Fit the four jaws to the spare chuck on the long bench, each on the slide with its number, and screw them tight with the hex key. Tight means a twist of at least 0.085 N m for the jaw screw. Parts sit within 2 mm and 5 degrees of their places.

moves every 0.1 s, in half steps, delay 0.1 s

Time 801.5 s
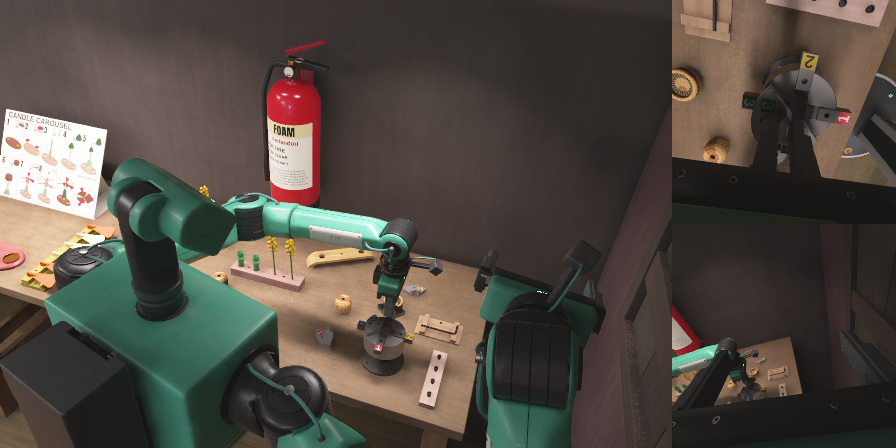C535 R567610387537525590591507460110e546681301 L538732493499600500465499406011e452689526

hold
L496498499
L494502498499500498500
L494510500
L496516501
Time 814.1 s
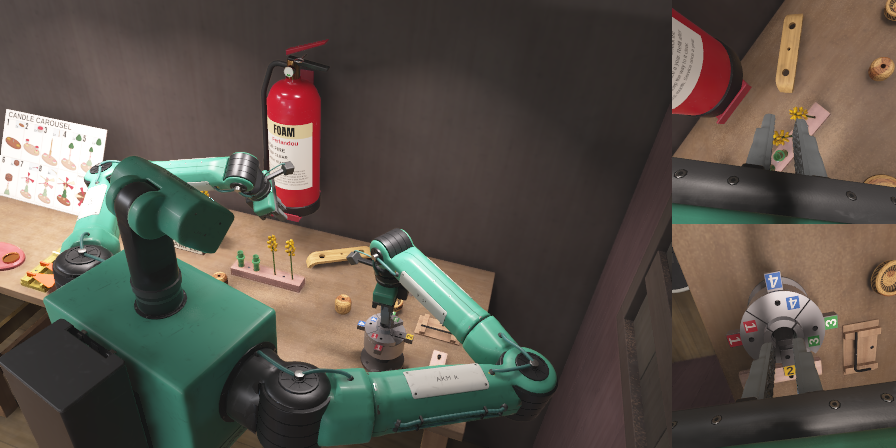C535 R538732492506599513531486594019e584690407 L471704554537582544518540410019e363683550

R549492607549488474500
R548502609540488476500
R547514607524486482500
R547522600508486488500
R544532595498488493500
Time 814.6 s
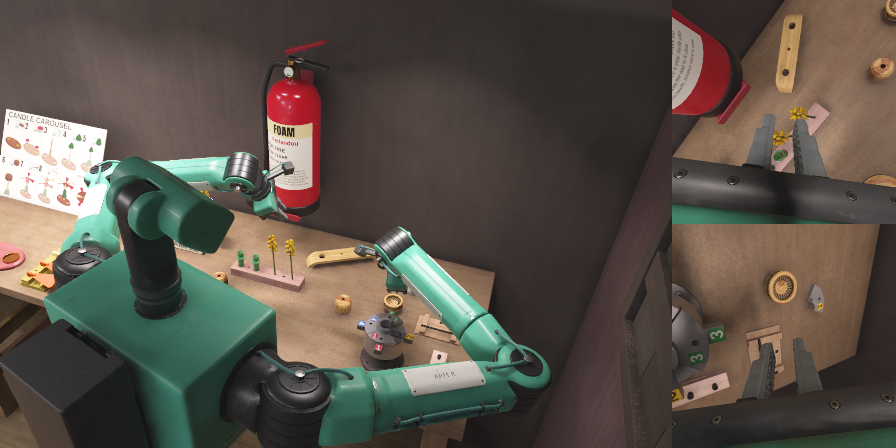C535 R553733523521587545513452587019e581693414 L471704554537582544518540410019e363683550

R541540592491488495500
R538552585479486502500
R535560576464486511500
R526562557456490515500
R518562540456492517500
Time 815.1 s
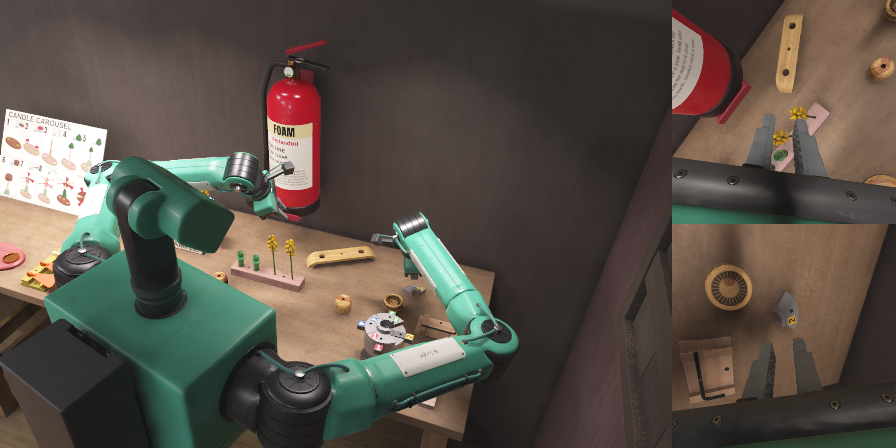C535 R562745543513595529505470595019e570694438 L471704554537582544518540410019e363683550

R511560526460492518500
R505556512467494514500
R501548502476494510500
R501526498
R499506496498500501500
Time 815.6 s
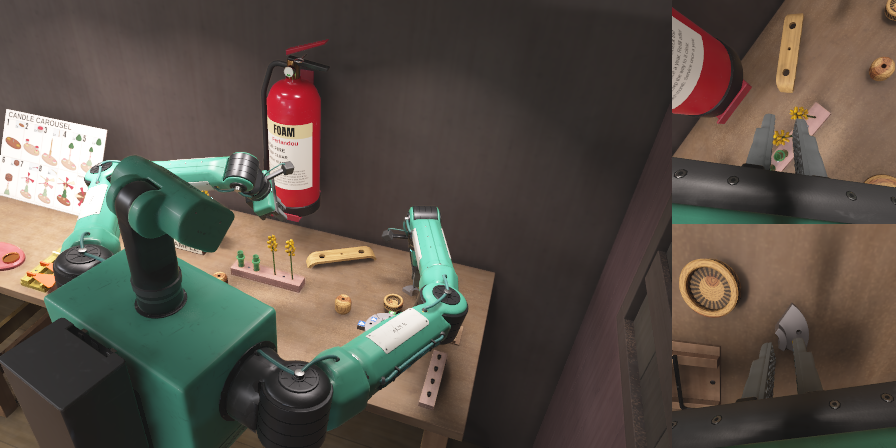C535 R564760548500600500500500600019e554696455 L471704554537582544518540410019e363683550

hold
hold
hold
R502512494
R504526493
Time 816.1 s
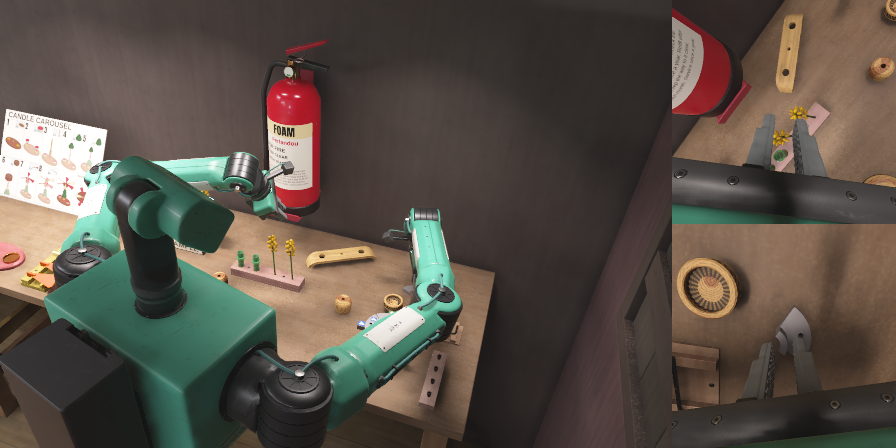C535 R564760548500600500501500600019e554697455 L471704554537582544518540410019e363683550

R504532493
R501526498
R499516498
hold
hold
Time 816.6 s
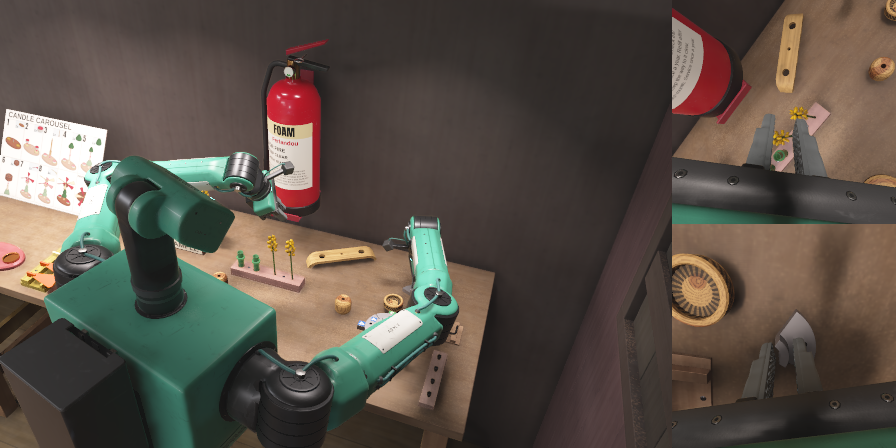C535 R565767548500600500501500600019e553699455 L471704554537582544518540410019e363683550

hold
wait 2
R499496496
R500496494
hold
hold
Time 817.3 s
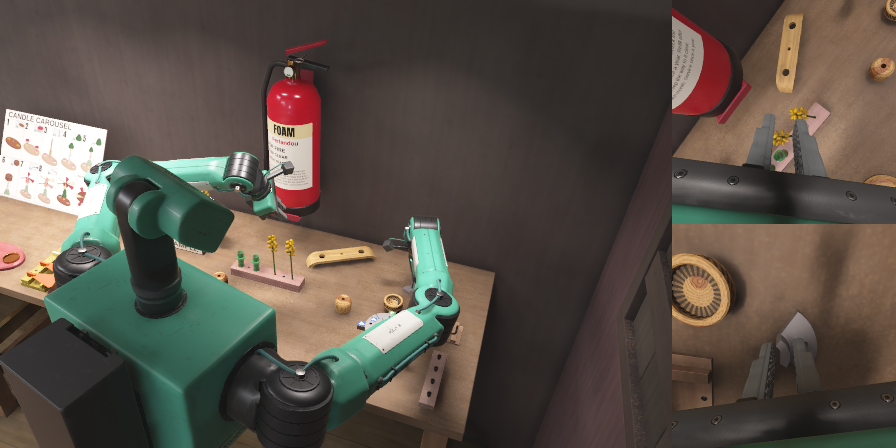C535 R565767547500600500501500600019e553699455 L471704554537582544518540410019e363683550

hold
R499498498500500500481
hold
hold
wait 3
R499474496502508499500
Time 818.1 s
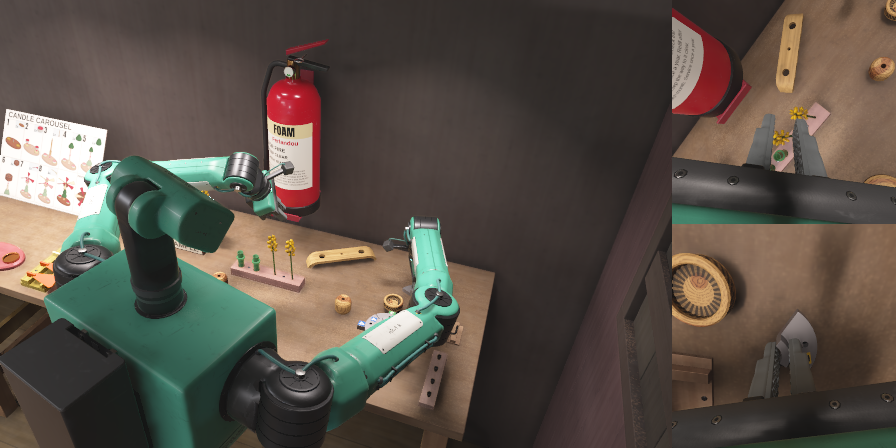C535 R565767547500600500501500600011e553699455 L471704554537582544518540410019e363683550

R500450494507518498500
R499428489521532493500
R495422482534542491500
R492420471542548491500
R485424463545550494500
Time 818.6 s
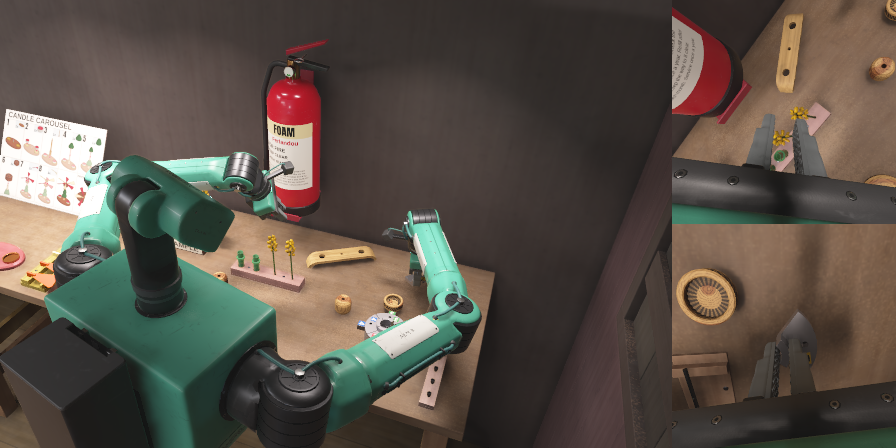C535 R564752545508598516526482595011e568695440 L471704554537582544518540410019e363683550

R480432453544554500500
R476438445540556507500
R473444434531558515500
R469448425523560523500
R469456419517562528500
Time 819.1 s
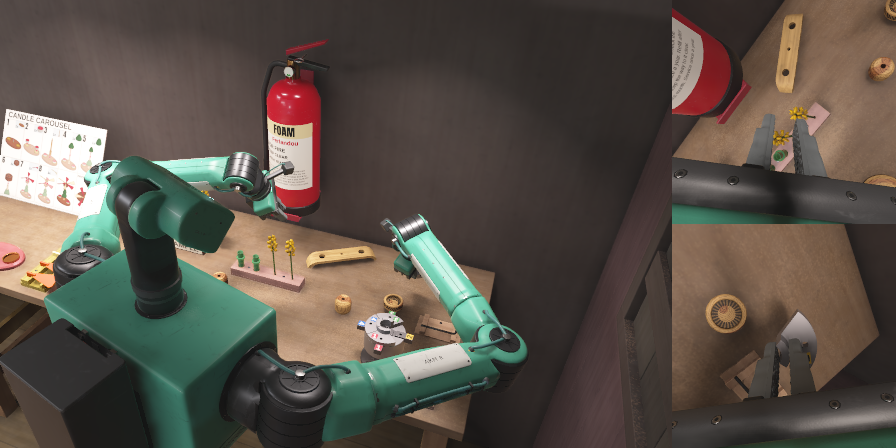C535 R559736531519589542568457559011e579695419 L471704554537582544518540410019e363683550

R465464416512562530500
R464472413503562532500
R463478411495560534500
R463488411482556534500
R463494411472554534500
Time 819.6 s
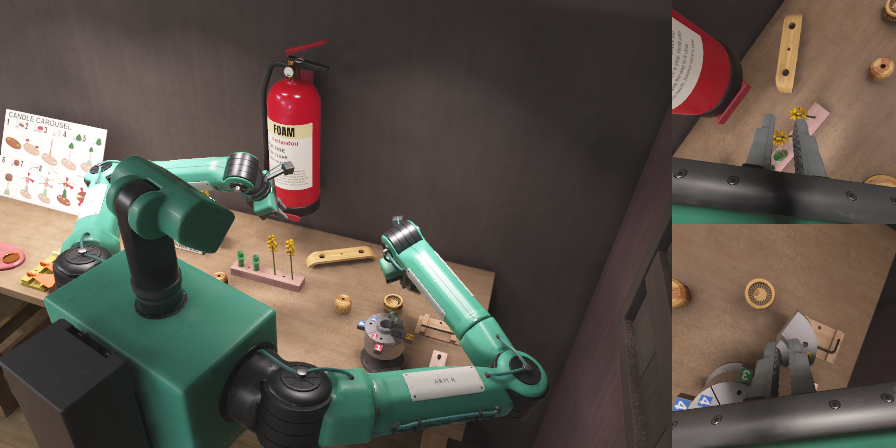C535 R549728508516592535597479509011e583697408 L471704554537582544518540410019e363683550

R465506411464552532500
R463516415461548529500e501500498
R471526434467540522500e503488497
R481530457475530514500e503494497
R489524478485516508500e499504502
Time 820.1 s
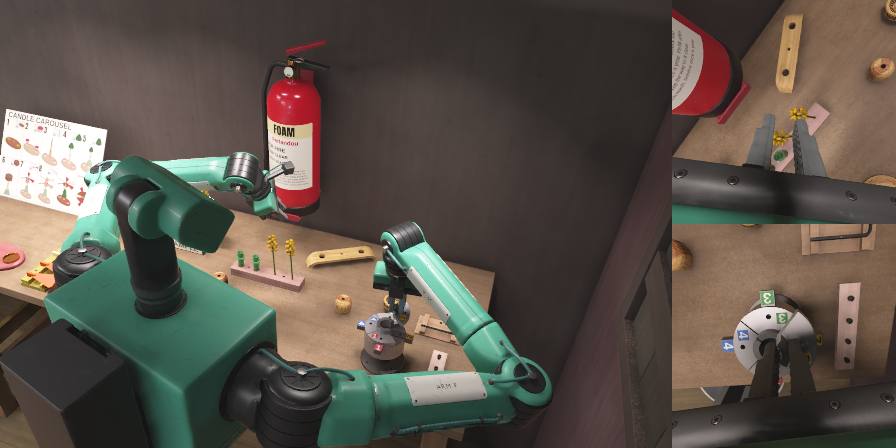C535 R541732488501600504595500470011e583696406 L471704554537582544518540410019e363683550

hold
hold
R498496499500500500500
hold
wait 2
R498498499
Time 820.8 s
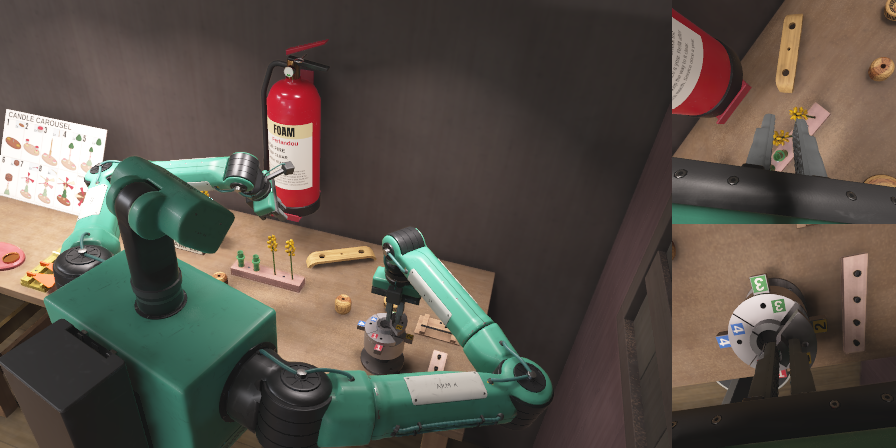C535 R540734487498600499594502466011e583697406 L471704554537582544518540410019e363683550

hold
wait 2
R499508498
R499518498
R499524498
R499522498
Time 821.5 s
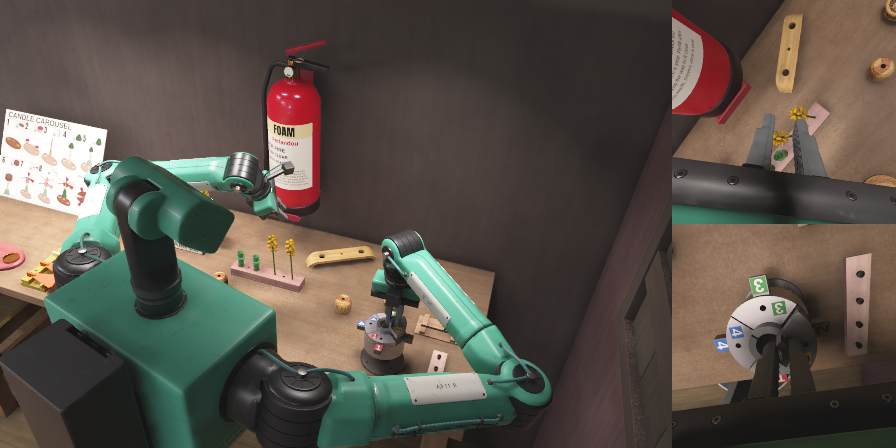C535 R540738487498600499594502466011e583698406 L471704554537582544518540410019e363683550

R499516498
R499510498
R499508498
R501508498
hold
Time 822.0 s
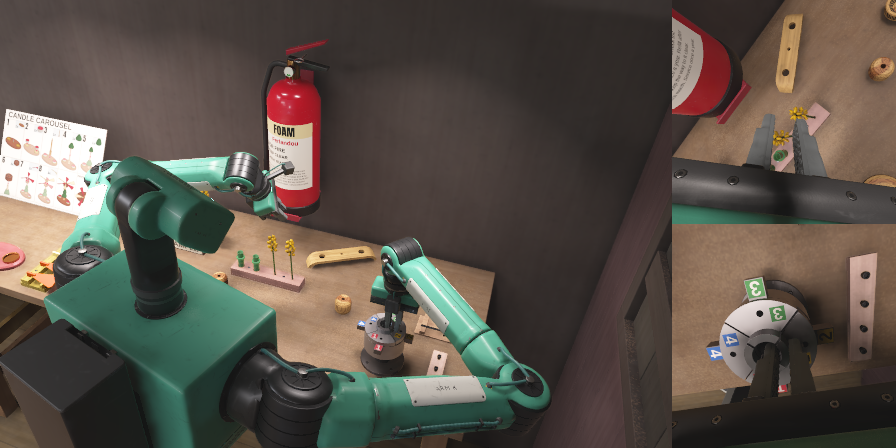C535 R540742487498600499594501466011e583700405 L471704554537582544518540410019e363683550

R498500499
hold
hold
R499502498502500501510
R499502498502500501508
R499500498500500500500
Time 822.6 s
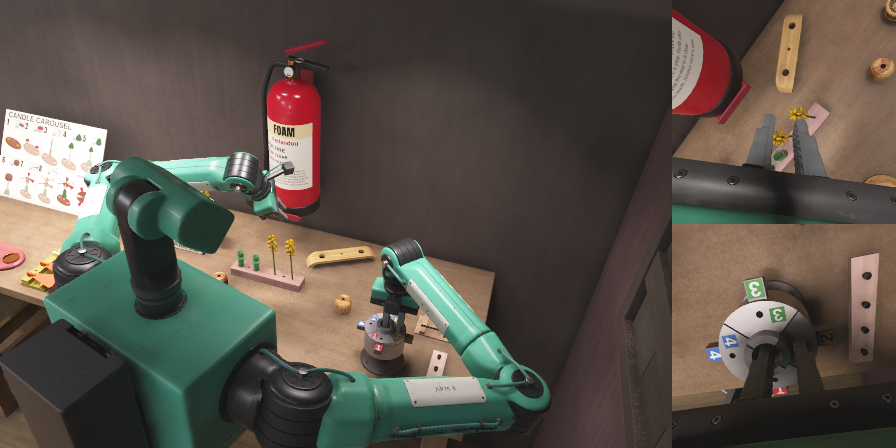C535 R540742487498600500594502465019e583700405 L471704554537582544518540410019e363683550

hold
hold
hold
R501474498500502500500
R502450499500508500500
R509432498501520498500e507462506
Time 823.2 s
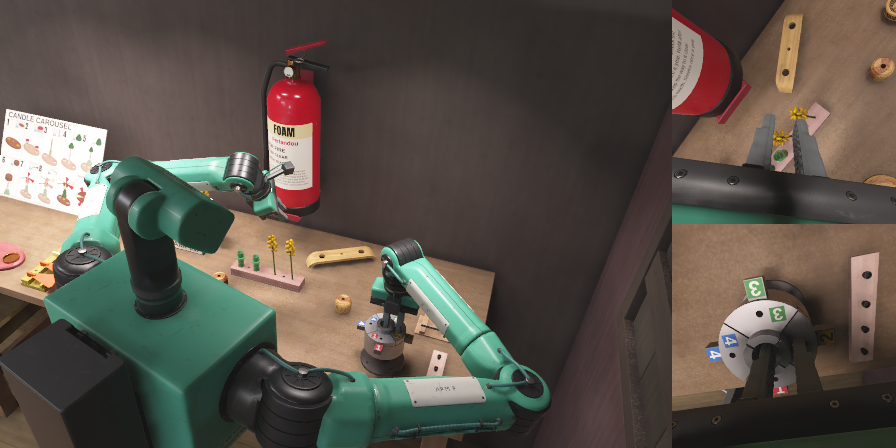C535 R541739487498600500593502464019e583698406 L471704554537582544518540410019e363683550

R521430498501530498500e511442497
R540452497500536500500e510454486
R557486497500538500500
R571526497500546500500
R580552495500556500500
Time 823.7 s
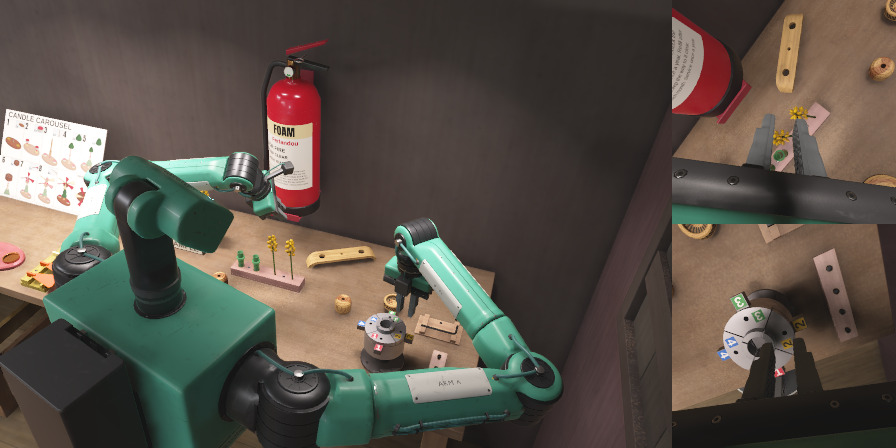C535 R550729487499600500579501438019e585691401 L471704554537582544518540410019e363683550

R576572496500562500500
R565584497501562498500
R552592498501558498500
R542592497501554498500
R528578497501542498500
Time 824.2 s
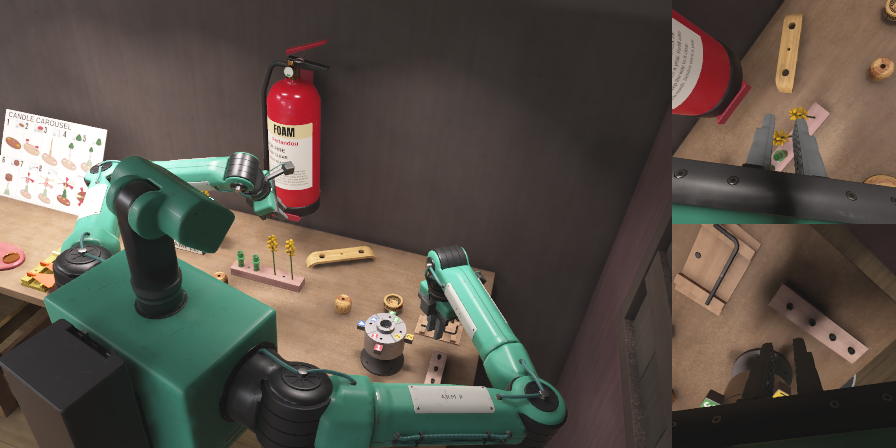C535 R569750487499600500535500406019e585699394 L471704554537582544518540410019e363683550

R513556497501528498500
R502528499501514498500
R498508499
hold
hold
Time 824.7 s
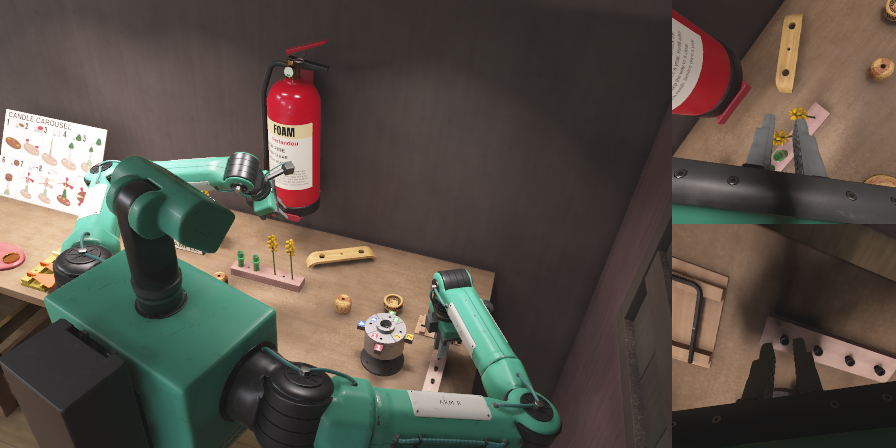C535 R572761486500600500517500401019e584703394 L471704554537582544518540410019e363683550

R501508498
R501518498
R499524498
R499520498
R499512498
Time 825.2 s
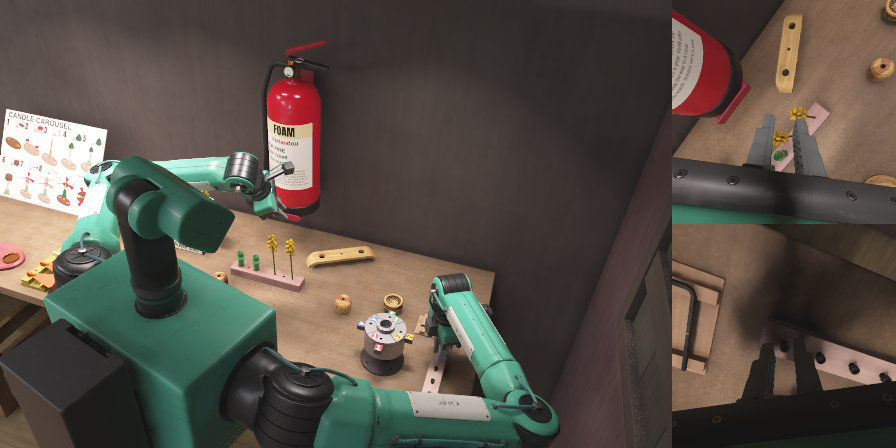C535 R572765486500600500517500401019e584704394 L471704554537582544518540410019e363683550

hold
hold
hold
R498498499500500500481
hold
hold
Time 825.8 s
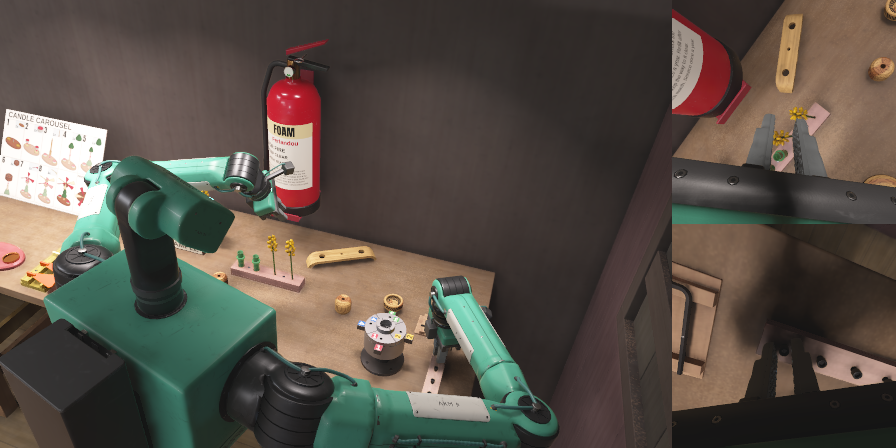C535 R572766486500600500517500401008e584705394 L471704554537582544518540410019e363683550

hold
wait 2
R499478498500496500500
R499454498500490500500
R494428500500476500500e509466507
R487412503500462500500
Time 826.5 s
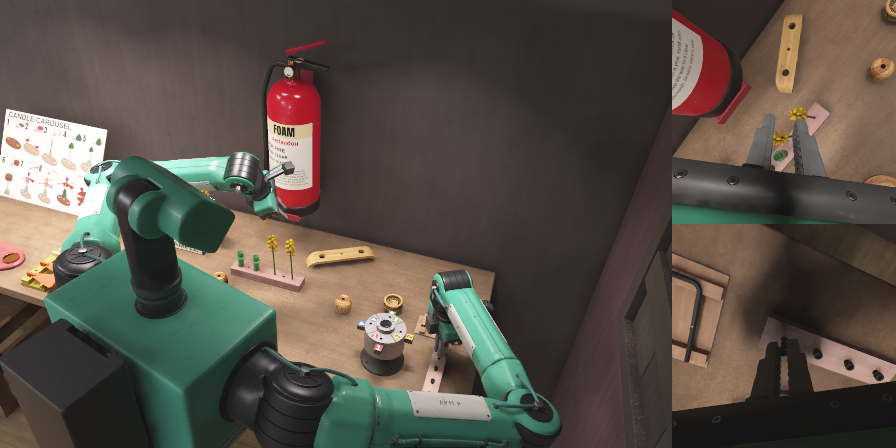C535 R571758486500600500526500403008e585701394 L471704554537582544518540410019e363683550

R473404507500450500500
R459408512500444500500
R446418516498442499500
R434430521498440499500
R420448525500440500500
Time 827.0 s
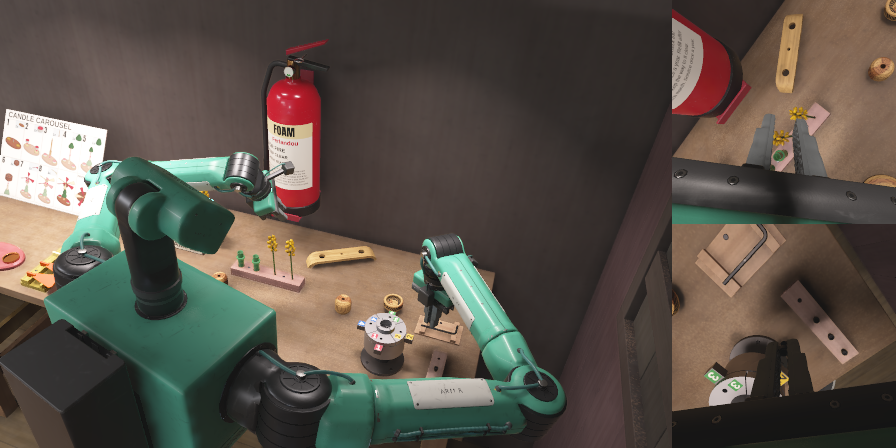C535 R560735490500600500570500428008e585692402 L471704554537582544518540410019e363683550

R413464528500444500500
R416488526500452500500
R427508525500460500500
R452524516499472502500
R478528506499484502500
